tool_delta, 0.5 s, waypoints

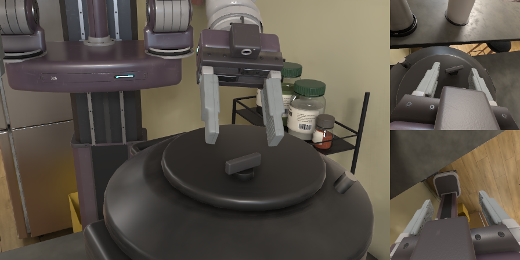R -394 199 697, 0 100 0, -99 0 -13, 94. L 56 184 414, 3 62 -79, -99 -8 -10, 60. Camera 568, 0 41 91, 100 -1 0

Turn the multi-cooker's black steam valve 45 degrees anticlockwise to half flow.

R500500500500500500500 L499501519500500500500
